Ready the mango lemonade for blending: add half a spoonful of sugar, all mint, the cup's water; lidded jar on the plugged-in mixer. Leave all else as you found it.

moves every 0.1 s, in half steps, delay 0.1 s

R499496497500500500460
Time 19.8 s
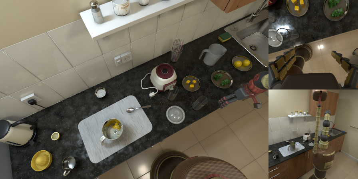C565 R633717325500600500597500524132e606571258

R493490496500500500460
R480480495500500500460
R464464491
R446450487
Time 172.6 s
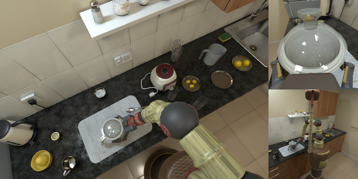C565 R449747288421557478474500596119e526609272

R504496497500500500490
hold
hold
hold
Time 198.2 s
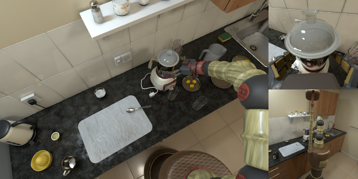C565 R548709386433557547557500582132e580593282

R573482434499504497460
R546486425493512492460
R511490419487522487460
R480494419484528483500
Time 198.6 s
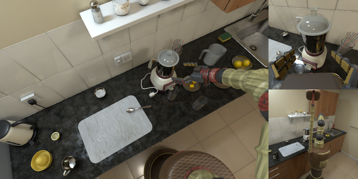C565 R558706370440562551565500576127e581584268

R461500425482528482460
R443510436481526484460
R427518448480526486460
R416524463480524486460
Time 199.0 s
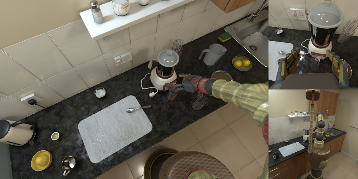C565 R547709356460575552580501560092e569575254

R409526473482520487462
R411526476483518489500
R422522477484516492500
R444516483489512495500
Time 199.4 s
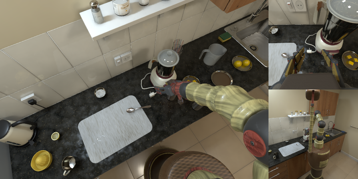C565 R527715351475585547588500547061e558572256

R463510488493508496500
R484504492
hold
R504496497
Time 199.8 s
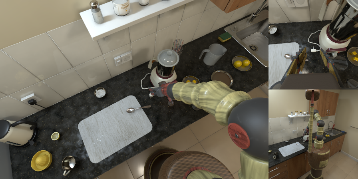C565 R522717350479587545590499544054e554571259

hold
hold
hold
hold
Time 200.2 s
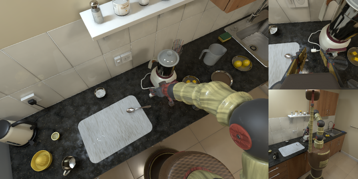C565 R522717350478586545590500544054e554572259

R504498500
hold
hold
hold
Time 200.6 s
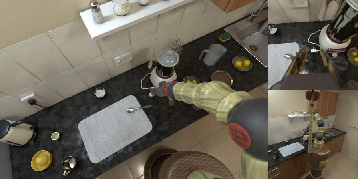C565 R522717350478586545590500544054e554572259

hold
hold
hold
hold
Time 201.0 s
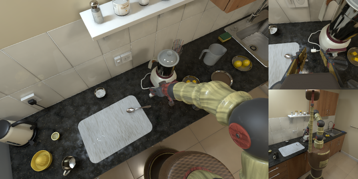C565 R522717350478586545590500544054e554572259

hold
hold
hold
hold
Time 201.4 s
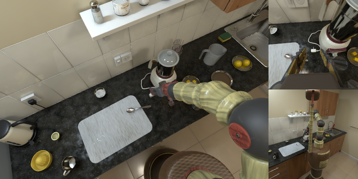C565 R522717350478586545590500544054e554572259

R503502499
R503512499e496514513
R504528497e497528514
R504538497e496538512
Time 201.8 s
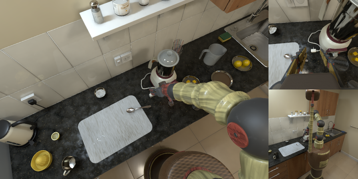C565 R522720350478586545590500544054e554575260

R504534497e498540508
R501530498e497536505
R502532496e499538506
R504534497e498540508
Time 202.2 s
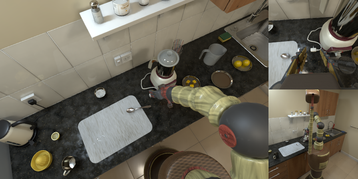C565 R522728350478586545590500544054e554581260

R503532499e498538508
R503532499e498538508
R504534497e498538508
R504530497e498536508
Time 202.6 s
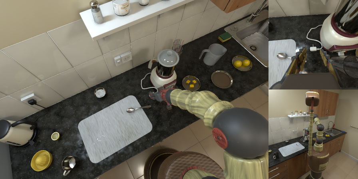C565 R522736350478586545590500544054e554589260

R502528496e498534508
R501528498e498534508
R503530499e498534508
R503528499e498532508
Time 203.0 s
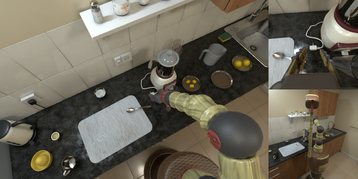C565 R522743350478586545590500544054e554596260

R504518497e497526505
R502506496e498514504
hold
hold
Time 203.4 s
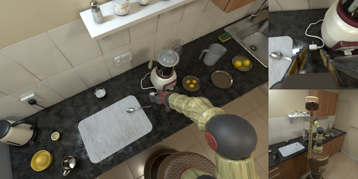C565 R522747350478586545590500544054e554601260

hold
hold
R503498499
hold
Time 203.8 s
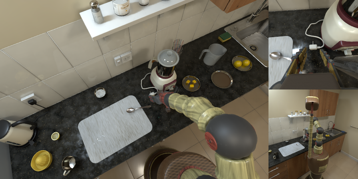C565 R522747350478586545590500544054e554601260

hold
hold
hold
hold
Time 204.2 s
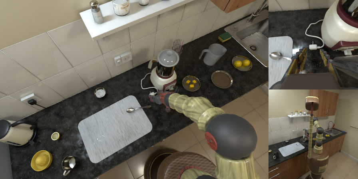C565 R522747350478586545590500544054e554601260

hold
hold
hold
hold
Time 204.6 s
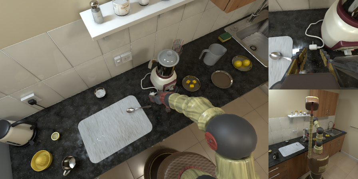C565 R522747350478586545590500544054e554601260

hold
hold
hold
hold
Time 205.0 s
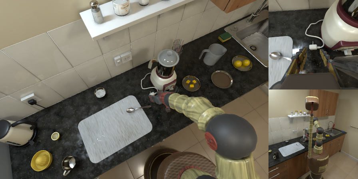C565 R522747350478586545590500544054e554601260

hold
hold
hold
hold
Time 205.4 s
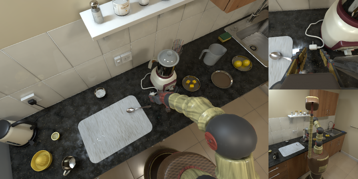C565 R522747350478586545590500544054e554601260

hold
hold
hold
hold
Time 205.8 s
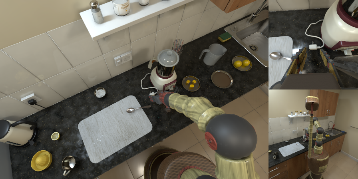C565 R522747350478586545590500544054e554601260

hold
hold
hold
hold
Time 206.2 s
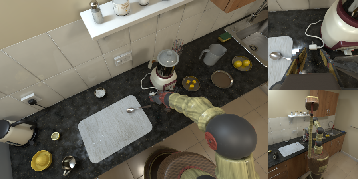C565 R522747350478586545590500544054e554601260

hold
hold
hold
hold
